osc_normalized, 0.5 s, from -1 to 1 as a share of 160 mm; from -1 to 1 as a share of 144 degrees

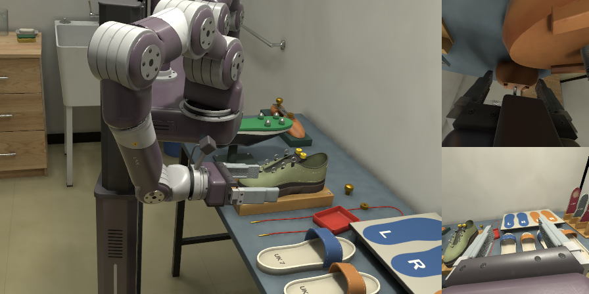R 171 -322 1081, 97 23 -7, 23 -97 8, 94. L 58 520 826, -34 56 -76, -87 -50 2, 94. Base. Camera -2 -1139 1563, 9 89 -44, 99 -5 10

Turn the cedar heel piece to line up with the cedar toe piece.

[0.000, 0.000, 0.000, 0.000, 0.000, 0.000, -1.00, 0.011, -0.019, 0.071, -0.001, 0.000, 0.000, -1.00, 0.000, 0.000, 0.000]
